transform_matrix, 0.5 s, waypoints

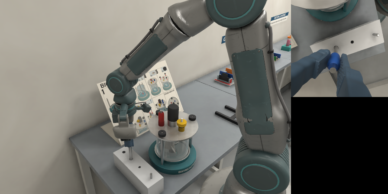R 417 147 163, 0 -1 -100, -77 64 -1, 20. Base. Camera -100 491 698, 67 -56 -49, -66 -75 -4
matrix: -0.639 -0.770 0.003 0.417 -0.770 0.639 -0.005 0.147 0.002 -0.006 -1.000 0.163; gripper: 0.020
base: 0.000 0.000 0.000

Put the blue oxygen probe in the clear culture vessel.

matrix: -0.625 -0.781 0.001 0.420 -0.781 0.625 -0.006 0.142 0.004 -0.005 -1.000 0.241; gripper: 0.000
